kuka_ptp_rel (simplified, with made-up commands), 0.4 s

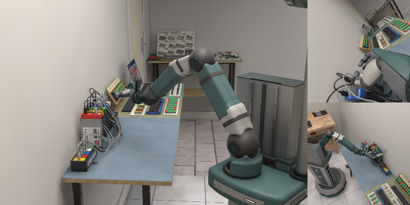R joints 89 29 101 -31 97, 110 -724 215, 62 -78 -6, -78 -60 -19, 10, tips 18 30 106, 18 65 108, 7 44 74. Torso joints 494. Base. Camera 1084 701 681, -63 -72 -29, -75 66 -2

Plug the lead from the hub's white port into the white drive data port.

PTP_REL {A1 1.67, A2 -7.94, A3 5.86, A4 5.35, A5 -14.10}
GRIP(31.7)
SET_thumb({thumb_x -0.8, thumb_y -7.0, thumb_z 1.1})
SET_index({index_x -1.0, index_y 6.0, index_z 1.0})
